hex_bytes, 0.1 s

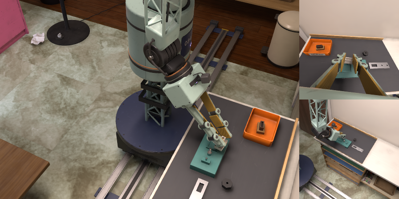R 220 874 678, 56 72 -40, -57 -2 -82, 30. Base. Camera 976, -1 72 69, 100 1 0

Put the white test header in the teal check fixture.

7BF7E37E88517EC7C1FFF800800800
